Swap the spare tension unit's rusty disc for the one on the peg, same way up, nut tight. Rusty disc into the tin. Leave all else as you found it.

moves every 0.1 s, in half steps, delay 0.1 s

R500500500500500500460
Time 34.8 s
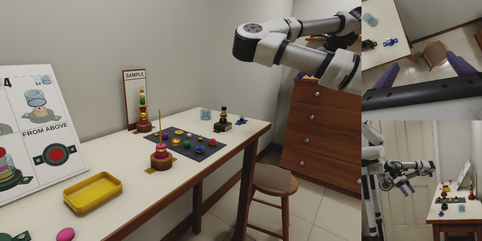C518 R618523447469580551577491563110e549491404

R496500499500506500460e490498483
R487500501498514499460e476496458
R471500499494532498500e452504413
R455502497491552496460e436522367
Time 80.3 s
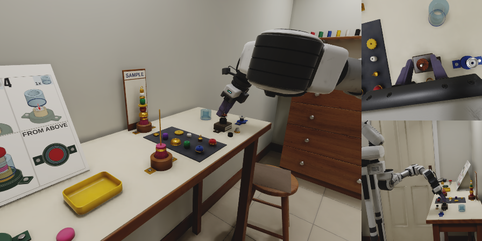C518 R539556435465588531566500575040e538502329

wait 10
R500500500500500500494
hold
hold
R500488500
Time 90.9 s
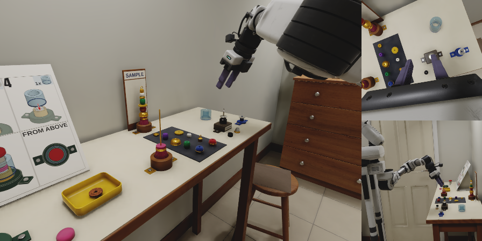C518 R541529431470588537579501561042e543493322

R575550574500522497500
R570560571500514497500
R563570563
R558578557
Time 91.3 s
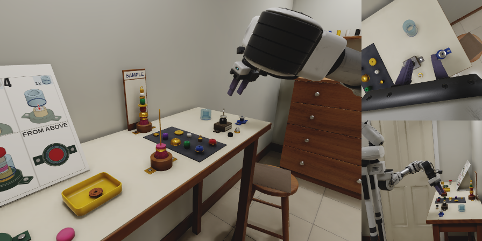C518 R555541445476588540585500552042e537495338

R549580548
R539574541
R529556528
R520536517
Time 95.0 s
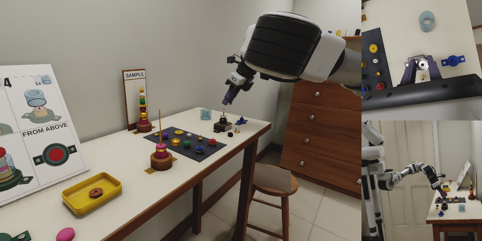C518 R541546437465588532567500574026e539496331

R482502487
R494500495
hold
hold
R500500500
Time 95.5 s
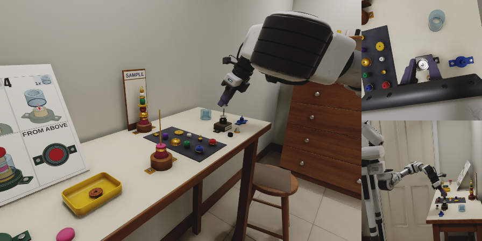C518 R539546435465588531566500575026e539496329

R500504500
R500510500
R500514500
R500516500
R500520500
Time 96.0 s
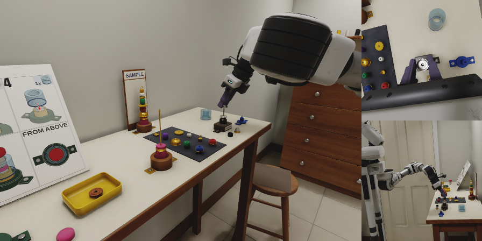C518 R539548435464588531566500575026e539497329

R500530500
R500534500
R502532501
R500522500500500500511
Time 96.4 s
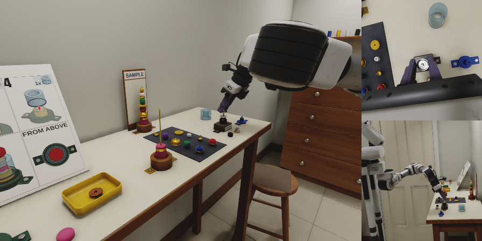C518 R539554435465588531566500575026e538500329

hold
hold
hold
hold
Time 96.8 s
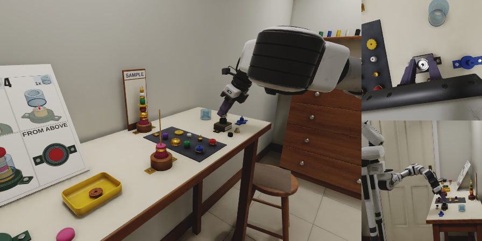C518 R539556435465588531566500575033e538501329

hold
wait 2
R500488500
R500474500
R504456498
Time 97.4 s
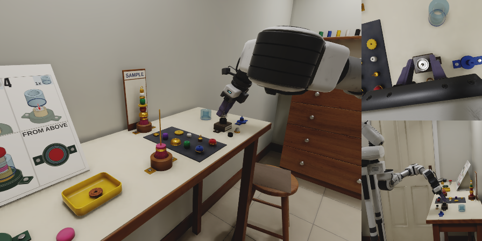C518 R539555435465588531566500575037e538500329

R512450494
R529464481
R546488467
R554514460
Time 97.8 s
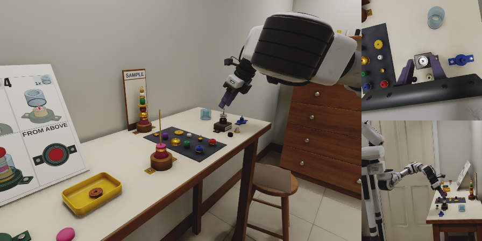C518 R543547432465588531566500575037e540496327

R550534465
R534560478
R515576489
R504568498
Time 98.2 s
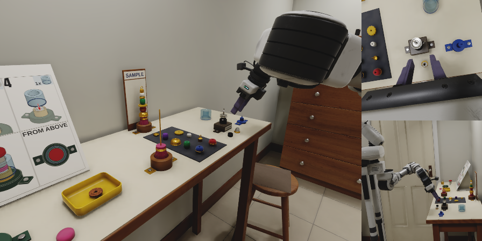C518 R551555426464588531566500575037e540500324

R500544500
R500520500
hold
hold
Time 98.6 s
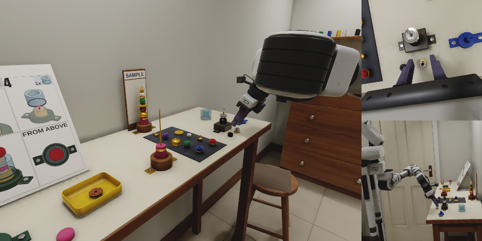C518 R551563426465588531566500575037e540503324

R500500500
hold
R500506500
R500518500
R500530500
R498534499
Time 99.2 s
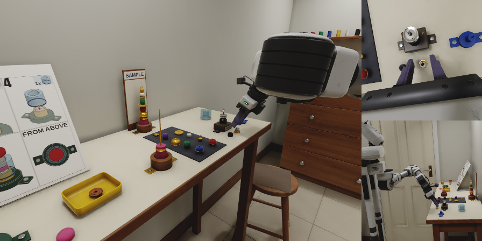C518 R551565426465588531566500575037e539505325

R500526497
hold
R500502500
hold
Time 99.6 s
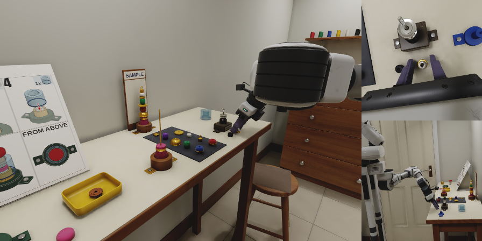C518 R551570426465588531566500575037e539507325

R500500500500500500481
R500500500
hold
hold
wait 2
